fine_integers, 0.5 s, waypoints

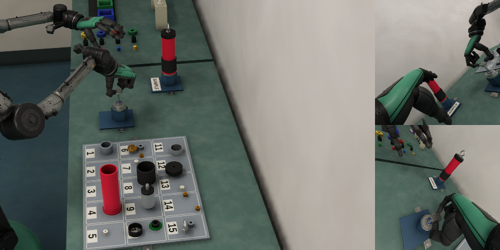R 547 -60 101, -2 8 -100, 94 35 1, 14, tips 18 26 107, 18 66 108, 7 45 62, -10 43 56, -22 42 51. L 619 166 155, 39 -60 -70, -39 59 -71, 96, tips 15 12 123, 21 -106 124, 4 -106 125, -12 -107 122, -28 -104 102. Base. Camera -124 -1665 1184, 41 71 -58, 86 -50 0
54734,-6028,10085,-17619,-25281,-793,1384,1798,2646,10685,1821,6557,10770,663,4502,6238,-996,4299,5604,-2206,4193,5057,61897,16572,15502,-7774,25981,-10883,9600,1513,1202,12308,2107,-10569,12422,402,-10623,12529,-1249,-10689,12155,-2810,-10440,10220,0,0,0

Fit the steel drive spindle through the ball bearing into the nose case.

54636,-6240,8951,-17535,-25523,-451,0,1956,5081,9384,2232,4146,9275,659,4506,6319,-1005,4314,5594,-2174,4195,5044,62009,16550,15417,-7783,25995,-10878,9600,1513,1202,12308,2107,-10569,12422,402,-10623,12529,-1249,-10689,12155,-2810,-10440,10220,3,10,1
